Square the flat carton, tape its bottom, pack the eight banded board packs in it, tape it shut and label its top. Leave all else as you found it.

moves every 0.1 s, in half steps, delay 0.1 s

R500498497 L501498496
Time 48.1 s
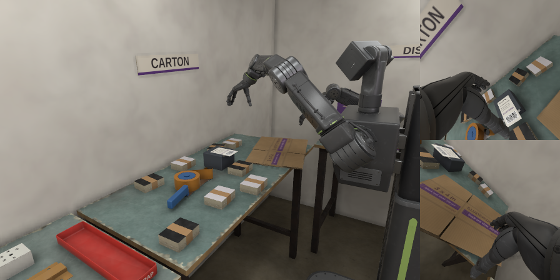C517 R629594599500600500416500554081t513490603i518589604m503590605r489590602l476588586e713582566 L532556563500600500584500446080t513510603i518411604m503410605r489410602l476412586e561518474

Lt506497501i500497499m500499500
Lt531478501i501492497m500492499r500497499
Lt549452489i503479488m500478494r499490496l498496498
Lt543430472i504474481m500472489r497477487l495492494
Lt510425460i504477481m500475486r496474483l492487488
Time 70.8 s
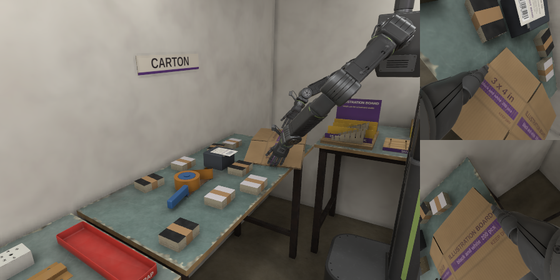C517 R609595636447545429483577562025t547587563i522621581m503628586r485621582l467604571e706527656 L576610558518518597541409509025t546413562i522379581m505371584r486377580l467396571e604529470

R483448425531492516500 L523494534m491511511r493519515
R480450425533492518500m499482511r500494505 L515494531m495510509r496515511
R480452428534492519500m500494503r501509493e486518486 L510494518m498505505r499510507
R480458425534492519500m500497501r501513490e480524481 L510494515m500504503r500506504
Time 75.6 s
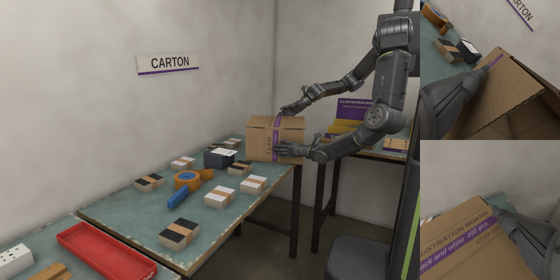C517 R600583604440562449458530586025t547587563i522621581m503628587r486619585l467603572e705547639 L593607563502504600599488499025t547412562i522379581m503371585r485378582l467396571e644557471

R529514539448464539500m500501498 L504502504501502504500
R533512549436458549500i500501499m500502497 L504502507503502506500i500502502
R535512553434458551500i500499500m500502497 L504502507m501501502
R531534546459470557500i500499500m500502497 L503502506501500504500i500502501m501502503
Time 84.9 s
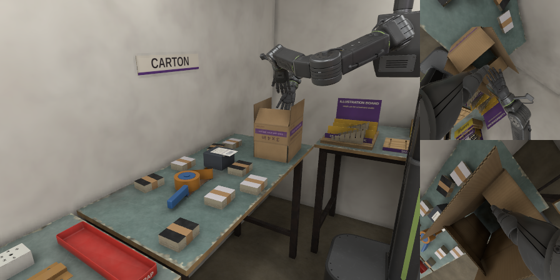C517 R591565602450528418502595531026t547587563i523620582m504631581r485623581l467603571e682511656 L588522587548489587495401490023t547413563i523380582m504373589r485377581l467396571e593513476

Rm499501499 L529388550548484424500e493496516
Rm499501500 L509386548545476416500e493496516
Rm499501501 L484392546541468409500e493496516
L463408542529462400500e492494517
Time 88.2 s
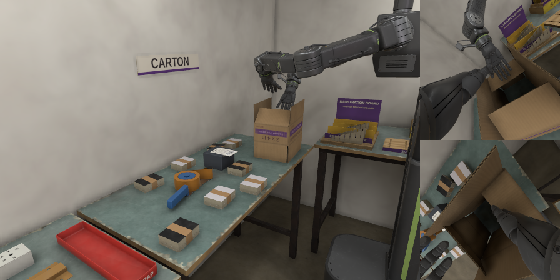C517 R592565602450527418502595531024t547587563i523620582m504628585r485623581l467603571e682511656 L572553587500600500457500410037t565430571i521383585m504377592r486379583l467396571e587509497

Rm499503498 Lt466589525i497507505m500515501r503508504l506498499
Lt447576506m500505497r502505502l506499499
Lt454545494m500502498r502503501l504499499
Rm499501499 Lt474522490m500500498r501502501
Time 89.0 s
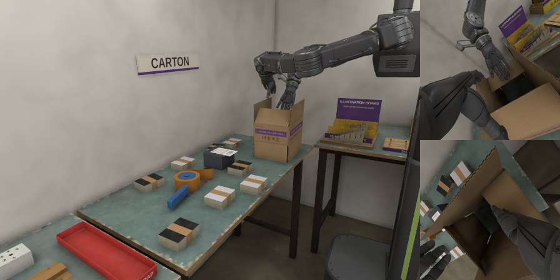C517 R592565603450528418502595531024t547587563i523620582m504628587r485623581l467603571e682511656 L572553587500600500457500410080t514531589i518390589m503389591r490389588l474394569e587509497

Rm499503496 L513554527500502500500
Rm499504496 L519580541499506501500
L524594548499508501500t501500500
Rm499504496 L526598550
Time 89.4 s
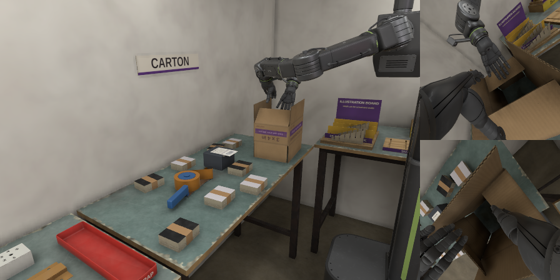C517 R591565602450528418502595531025t547587563i523620582m503628587r485623581l467603571e682511656 L574564592500600500455500411080t512531589i518390589m503389591r490389588l474394569e588514504

Rm500504495 L529598550501504501500
Rm500504494 L525574541
Rm500504495e503520494 L516542524501502501500
R506496500501500501500e508528494 L507518510
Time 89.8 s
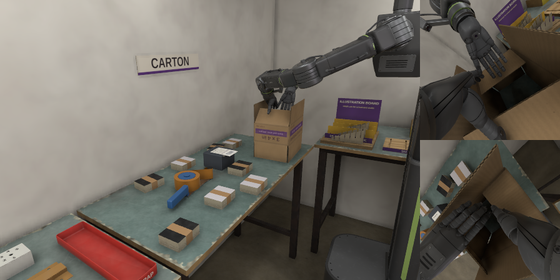C517 R592565603450527418502595531025t547587563i523620582m504629585r485623581l467603571e682512656 L578577599500600500453500412080t513531589i518390589m503389591r490389588l474394569e591520512

R526470505516492507500e526506511 L510524510
R553436515536482515500m500503496 L515544520t499500500
R578416508561468526500m500502496 L520560525
R595412494583456535500m500501498 L520562525
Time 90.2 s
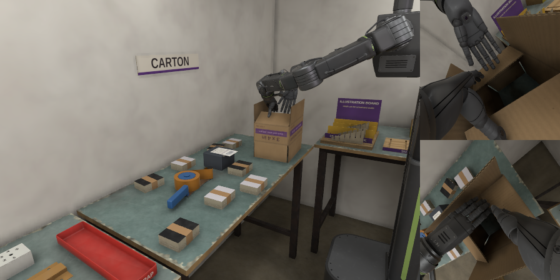C517 R598557604455538419492589546027t547587563i523620582m504632581r485623581l467603571e688509659 L579583602500600500453500412080t513532588i518390589m503389590r490389588l474394569e593523516

R601430473601446542500m500499501 L516548518
R600450460613440547500m500499501e512448514 L510532507m500501501
R584478459608444546500e494466503 Le503502511
R563500466594450541500e484488499
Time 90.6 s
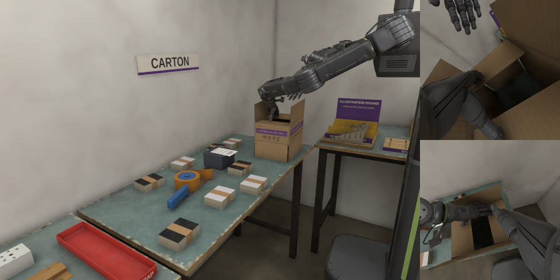C517 R615550600464571440455543578025t547587563i523620582m504629586r485623581l467603571e692500663 L581588604500600500453500412080t512532588i518390589m503388590r490389588l474394569e596526519

R550516474580456535500m500501498e479506490 Lm500502502
R543526478573460531500m500501498e479520490
R535528487563466527500e483524489 Lt501499501
R524526492550472523500e491526492 Lm500503502
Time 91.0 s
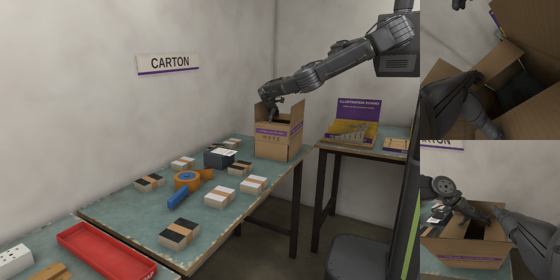C517 R622554598460585466433498574024t547587563i523620582m504627588r485623581l467603571e689502661 L581588604500600500453500412080t512532588i518390589m503388590r490389588l474394569e595525519

R514522494540476519500m500502497e530574492
R511524503537480516500e563610489
R513528510541480518500e566598489
R516540515554474522500e565580487 Lm500504502
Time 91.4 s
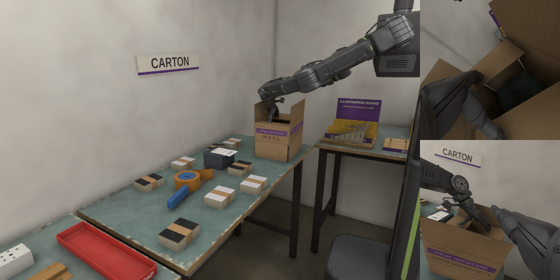C517 R624558598454587480425474561024t547587563i523620582m504627589r485623581l467603571e695515660 L581588604500600500453500412080t513532588i518390589m503388590r490389588l474394569e595525519

R514548517567466528500e569566486
R507550518578460534500e575562486
R502548524584458537500e563540492 Lt501499502
R496546527587456537500
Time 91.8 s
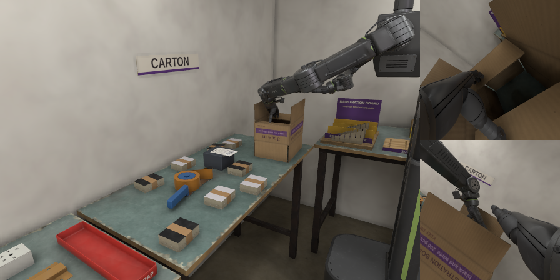C517 R624565603441580504423442527024t547587563i523620582m504627589r485623581l467603571e706525658 L581588604500600500453500412080t513532588i518390589m503389591r490389588l474394569e595525519

R495544526577460533500 Lm501503502
R493544519551472522500
R492542511
R489540509
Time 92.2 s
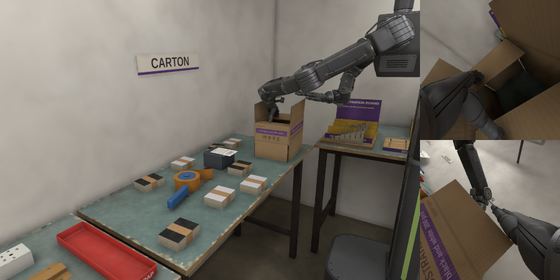C517 R623572607428567518431428492024t547587563i523620582m504627589r485623581l467603571e709527657 L581588604500600500453500412080t513531589i518390589m503389591r490389588l474394569e595525519

R483532512
R478522515 Lt500499501
R472514517499500499500e479496499 Lm501504502
R468510519496500496500m500502498
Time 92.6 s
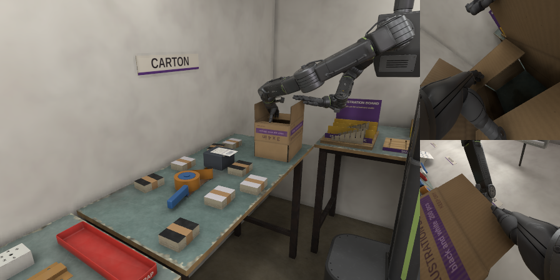C517 R619577609427566518432428491024t547587563i523620581m504627588r485623581l467603571e707528656 L581588604499600500453500412080t513531589i518390589m503389591r490389588l474394569e595525519

R466512520493500490500m500502498
R469516520490500485500i499500500m500501498
R475518520487500476500m500498501r500499501
R488524519482500469500m500498501
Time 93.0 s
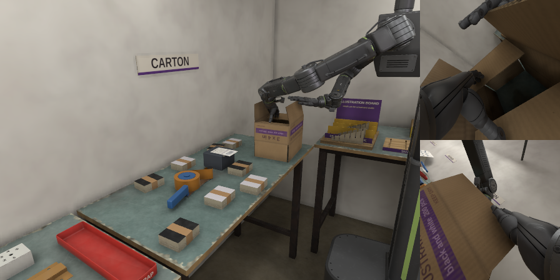C517 R615578612432572514427432494026t547587563i522622580m503630585r485623581l467603571e705526657 L581588604499600500453500412080t512531589i518390589m504390591r490389588l474394569e595525519

R499526516478502462500i500498502m500499499 Lt502499501m500502502
R513528512472502457500m500497502r500499501e493462519
R524528512468502453500m500499499
R531524511467500448500i499498502m500497502
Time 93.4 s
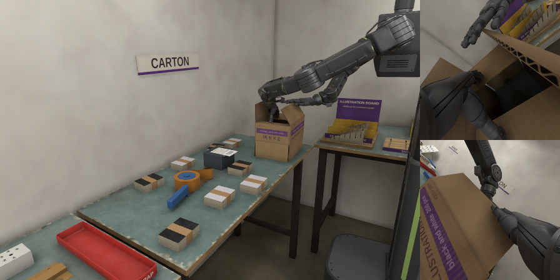C517 R615582614450586504414450502026t547587563i523621580m504630584r485622582l467603571e703520660 L581589604500600500453500412080t515531589i518390589m505390592r490389588l474394569e595525519

R537520505467500448500i499498503m500496502
R544518495467500451500i500499502 L500502500t498499501m498501501l500500501
R551522485469500454500i500498503m500498499e488454513
R559524473471500455500i500496505m500502496e483458509 Lm498500500
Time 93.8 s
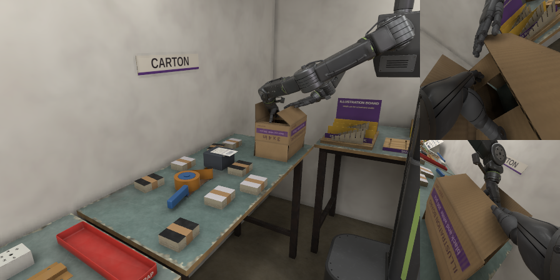C517 R621584614475596488403475508027t547587563i522626574m504627586r485623580l467603571e702511663 L582589604499600500452500412080t514531589i518390589m504391592r490389588l475395570e595525519

R564522465471500455500i501495507m500502498e480460506 Ll499499499
R570520456471500455500i502493510m500500501r501497503e479462505 Lt499499500m498499499l499499499
R568516455475500459500i502491513m501498504r502497504 Ll498499499
R552512464483498472500i501491510m503494510 Ll498499498
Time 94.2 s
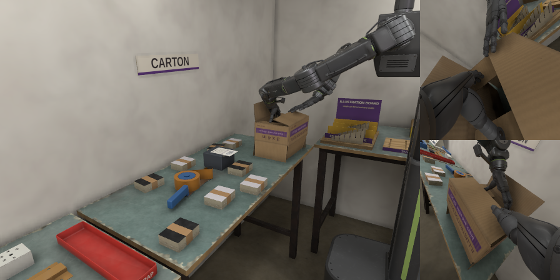C517 R632587608496596473401499511027t547587563i523621581m503634578r484628573l466603572e700505664 L582589604499600501451500413080t510531588i518390589m502390591r490389588l475395570e595525519

Ri500498502m502494509r503493510 Lt502499501l498499498
R514506488496498490500i500501499m501493509r502492510
Ri499501499m501493510r501492511 Lt504499501
Ri499501499m501492511r501491512 Lt504499501m501500500
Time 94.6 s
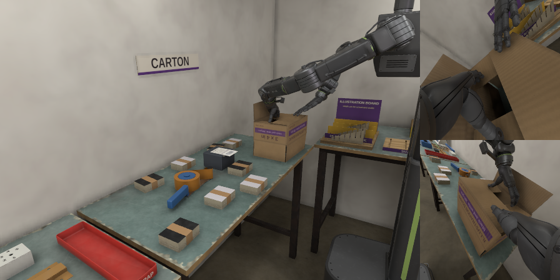C517 R634586606501596471401504511027t547587563i523620582m504634578r486628574l467603571e700504664 L582589605499600500451500413080t510531588i518390589m502390591r490389588l475395570e595525519

Ri500501499r501490513 Lt505499502
R506508494m500489512r501488514 L497500497t504498503i500502502m502501502r500503502l499502502
Rm500489512r500487515 L497462497t502493507i500507506m501507506r500508506l501505506
Ri500501498m500489512r500486515 L497414497t502489509i500512509m501512509r500513509l501505506
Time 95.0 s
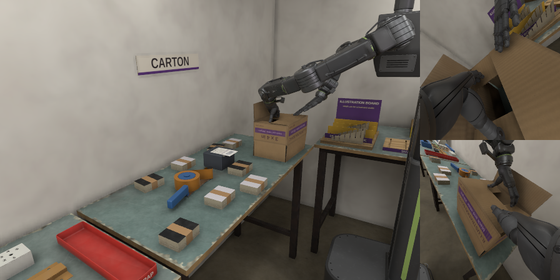C517 R634586607500596471401503511027t547587563i523621581m505632581r486626577l467603571e700504664 L582587604499600500452500413080t512531590i518392592m503390592r490392590l476398574e595525519

Rr500486514 L497374497t501489509i500511508m500512509l500505505
Rr499486515 L497354497t500492505i500506504m500505504r500505503l500504504
Ri500501499m499490511r499486514 L494364497500486500500t500496503m500501500r500502502e470438477
Rm498490511 L486388497500470500500t500490504i500510504m500506501e474444475
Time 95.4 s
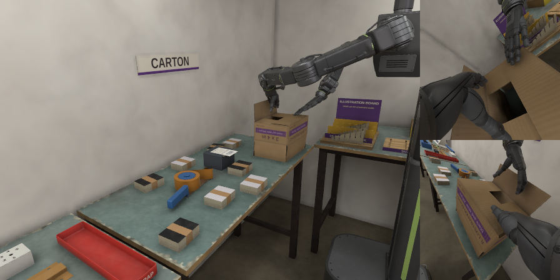C517 R634586607499596471401502511025t547587563i522620582m505630584r487624579l467603571e701504664 L581567604499600500454500411080t513519599i518402599m503400600r490401597l477404580e590516514

Rm498489511r498486514 L477422498501450499500t501474507i499519506m500511503e480456472
Ri500501498r498485514 L469452498500434497500t502465506i499522506m500513504
Rm497490509 L463470498500424497500t500513494i500492497m500496500
Rm497491509r497486513 L463480498501420499500t499520494i501485495m500492498
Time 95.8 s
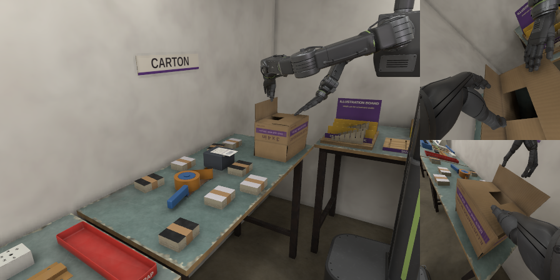C517 R634585606498596472401501511025t547587563i522620582m505628586r487622582l467603571e701504664 L577556604500600499485499401067t514495606i517419605m503411603r490402598l476405580e587510510

Ri500501499r497486513 L466492498501426501500t499522494i501485496m500493499r500502501l500502501
L472506501501436501500t500508497i500494498m500497499r500500499l500501500
Rm497491508r497485512 L480536500500454500500t501503499i500498499r500500499l500499500
Ri500502498r497486512 L489564500r500499499
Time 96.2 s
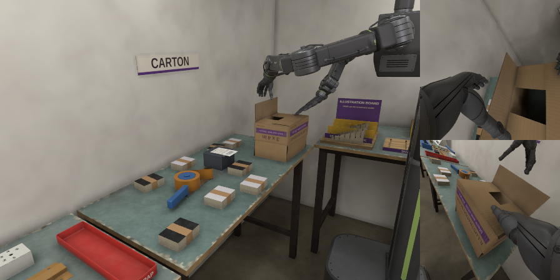C517 R634585606498596472401501511025t547587563i522621581m505628586r486622582l467603571e701504664 L572557604500600499523499403080t513518600i518403600m503403601r490403597l476406581e587509508

L507558490t499501500
Rm496492508r496486512 L528532477t499500499
Rm496491508 L543506464e498502459
R510516493m496492508 L550498457e498500453
